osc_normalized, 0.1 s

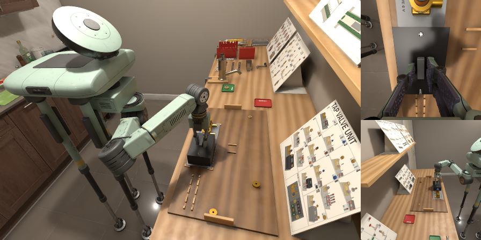R 564 -50 96, 0 0 -100, 100 0 0, 24. Base. Camera 723 -694 727, -28 75 -60, 96 26 -12

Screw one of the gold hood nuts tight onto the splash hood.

[0.000, 0.000, 0.000, 0.000, 0.000, 0.000, 0.61, 0.000, 0.000, 0.000]
